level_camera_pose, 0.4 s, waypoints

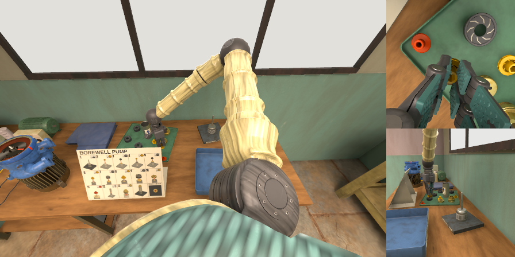R -206 757 609, 0 100 0, -46 1 89, 11. Base. Head -55 45. Camera 847, 0 71 70, 100 0 0
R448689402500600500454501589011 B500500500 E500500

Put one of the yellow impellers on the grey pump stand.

R463675409501600499454501589009 E505499
